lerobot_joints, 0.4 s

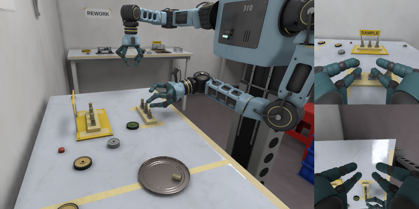R joints 69 79 -67 115 87 -93 -143, 408 -348 155, 1 0 -100, -100 3 -1, 34, tips 19 -25 110, 19 25 110, -19 20 131, -19 -19 131. L joints 3 4 -69 103 -69 -72 167, 413 -58 79, 98 -1 -22, 0 -100 2, 34, tips 19 25 110, 19 -25 109, -19 -19 131, -19 19 130. Torso joints 688. Base. Camera 647 564 343, -36 -85 -40, -93 37 4
{"right_j1.pos": 68.6, "right_j2.pos": 79.0, "right_j3.pos": -67.1, "right_j4.pos": 115.2, "right_j5.pos": 87.2, "right_j6.pos": -93.2, "right_j7.pos": -143.1, "right_grip.pos": 30, "right_thumb_x.pos": 18.6, "right_thumb_y.pos": -25.0, "right_thumb_z.pos": 110.0, "right_index_x.pos": 18.6, "right_index_y.pos": 24.8, "right_index_z.pos": 109.5, "right_middle_x.pos": -18.6, "right_middle_y.pos": 19.8, "right_middle_z.pos": 130.8, "right_ring_x.pos": -18.6, "right_ring_y.pos": -19.3, "right_ring_z.pos": 130.8, "left_j1.pos": 2.7, "left_j2.pos": 4.1, "left_j3.pos": -69.0, "left_j4.pos": 102.8, "left_j5.pos": -69.1, "left_j6.pos": -72.3, "left_j7.pos": 166.5, "left_grip.pos": 30, "left_thumb_x.pos": 18.6, "left_thumb_y.pos": 25.0, "left_thumb_z.pos": 109.6, "left_index_x.pos": 18.6, "left_index_y.pos": -24.9, "left_index_z.pos": 109.2, "left_middle_x.pos": -18.6, "left_middle_y.pos": -19.4, "left_middle_z.pos": 131.2, "left_ring_x.pos": -18.6, "left_ring_y.pos": 18.6, "left_ring_z.pos": 129.9, "t1.pos": 687.8, "forward.pos": 0.0, "left.pos": 0.0, "turn_left.pos": 0.0}

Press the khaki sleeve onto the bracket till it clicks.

{"right_j1.pos": 68.9, "right_j2.pos": 78.7, "right_j3.pos": -67.0, "right_j4.pos": 114.7, "right_j5.pos": 87.3, "right_j6.pos": -93.6, "right_j7.pos": -143.3, "right_grip.pos": 30, "right_thumb_x.pos": 18.6, "right_thumb_y.pos": -25.1, "right_thumb_z.pos": 110.0, "right_index_x.pos": 18.6, "right_index_y.pos": 25.0, "right_index_z.pos": 109.6, "right_middle_x.pos": -18.6, "right_middle_y.pos": 20.0, "right_middle_z.pos": 130.8, "right_ring_x.pos": -18.6, "right_ring_y.pos": -19.7, "right_ring_z.pos": 130.9, "left_j1.pos": 2.8, "left_j2.pos": 3.8, "left_j3.pos": -68.9, "left_j4.pos": 102.3, "left_j5.pos": -68.1, "left_j6.pos": -72.7, "left_j7.pos": 164.9, "left_grip.pos": 30, "left_thumb_x.pos": 18.6, "left_thumb_y.pos": 25.1, "left_thumb_z.pos": 109.6, "left_index_x.pos": 18.6, "left_index_y.pos": -25.1, "left_index_z.pos": 109.3, "left_middle_x.pos": -18.6, "left_middle_y.pos": -19.1, "left_middle_z.pos": 131.4, "left_ring_x.pos": -18.6, "left_ring_y.pos": 18.6, "left_ring_z.pos": 130.9, "t1.pos": 686.0, "forward.pos": -0.1, "left.pos": -0.1, "turn_left.pos": 0.0}
